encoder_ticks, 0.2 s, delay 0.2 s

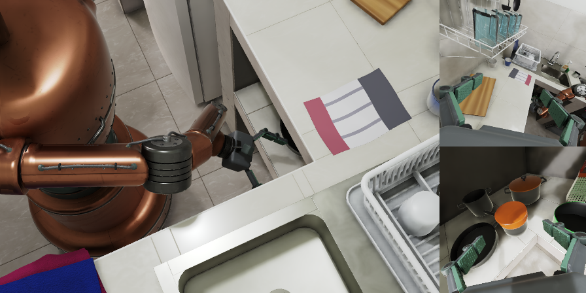R joints 102 1 -122 81 -154 64 133, 646 133 604, 82 18 -55, 22 -98 0, 138. L joints 73 139 -65 92 -9 63 -60, 485 535 1259, 76 -46 -47, -50 -86 3, 138. Torso joints 250. Camera 740 -413 2113, -17 33 -93, 93 35 -5
3205,2058,660,2970,300,2774,3556,138,2884,3627,1314,3098,1946,2764,1364,138,250

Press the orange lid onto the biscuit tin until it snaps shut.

3203,2056,660,2968,300,2775,3555,138,2884,3627,1313,3098,1946,2763,1364,138,250
